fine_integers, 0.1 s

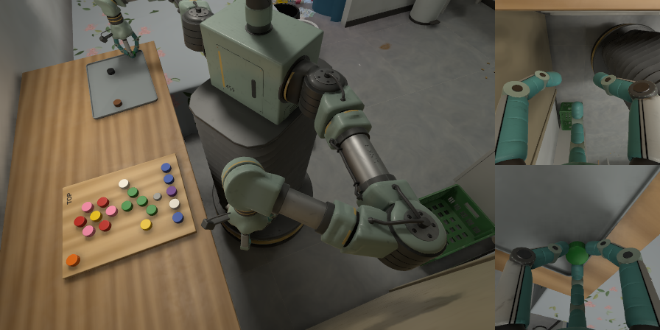R 67 -736 801, 0 0 -100, -45 -89 0, 26, tips 0 -21 146, 18 10 146, -19 10 146. L 366 256 914, 0 0 -100, 2 -100 0, 48, tips 0 32 146, 28 -16 147, -27 -16 147. Base. Camera 521 420 1574, -37 -37 -85, -66 75 -4
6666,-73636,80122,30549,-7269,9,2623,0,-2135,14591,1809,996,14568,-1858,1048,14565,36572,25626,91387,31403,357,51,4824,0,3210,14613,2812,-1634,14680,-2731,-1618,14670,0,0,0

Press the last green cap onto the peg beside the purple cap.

6763,-73480,81910,30546,-7259,12,1123,0,-1190,14192,516,285,13909,-599,344,14001,36580,25618,91402,31399,354,57,4815,0,3272,14629,2813,-1602,14629,-2792,-1650,14619,-8,1,-2
